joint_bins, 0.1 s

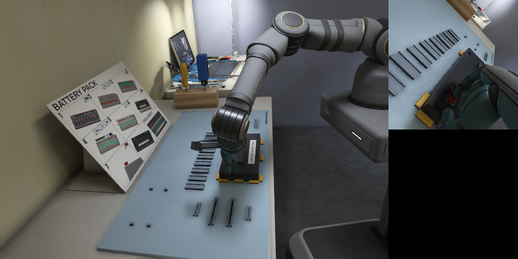R joints 10 75 58 75 100 -99 -16, 503 91 38, 6 -3 -100, -26 -97 2, 11, tips 14 23 89, 15 57 90, 5 37 61. Torso joints 535. Base. Camera 581 723 481, 0 -89 -45, -99 6 -12

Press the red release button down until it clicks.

129 127 129 129 129 127 128 50 128 128 128 128 128 128 128 128 128 128 128 128 128
